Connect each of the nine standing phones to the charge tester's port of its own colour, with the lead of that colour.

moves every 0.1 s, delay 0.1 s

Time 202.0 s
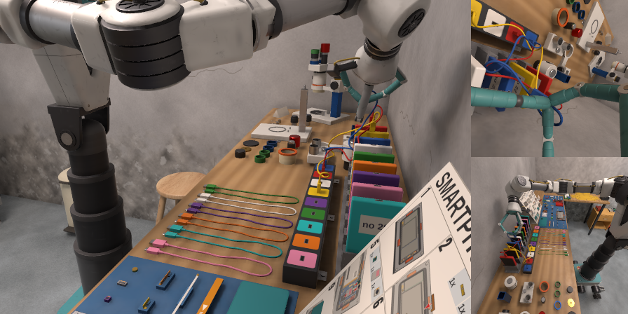C522 R574550444514566574532427560000t500495664i505501668m492502667e474509371

R507515497
R502510499
hold
hold
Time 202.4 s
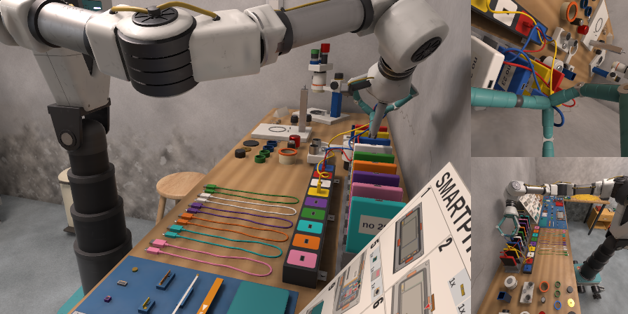C522 R577555442514565574530425560000t500495664i505501668m492502667e475511373

hold
hold
R499499502500499500500
R499502502500498499500
R498506501499496496500
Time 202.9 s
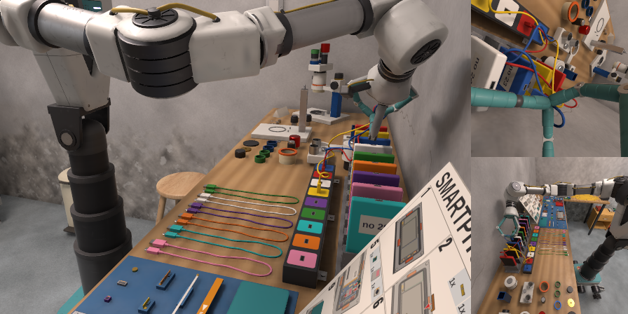C522 R577556443514565575529425560000t500495664i505501668m492502667e476511373

R498508501499495495500
R499505501
R500502502
R501501504
